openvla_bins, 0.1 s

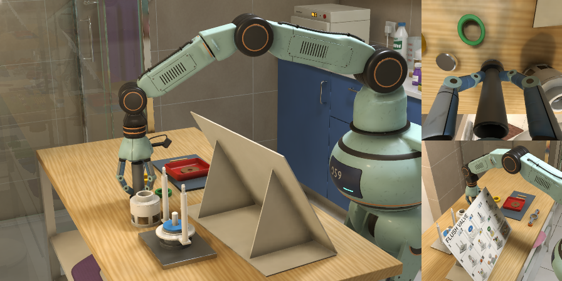R -196 129 1734, 3 95 30, -10 31 -95, 26, tips 0 -21 147, 20 11 146, -17 10 147. Base. Camera 695, -2 -95 -30

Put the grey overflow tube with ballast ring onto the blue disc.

128 118 125 128 128 128 21 128 128 128 128 128 128 128 128 128 128 128 128
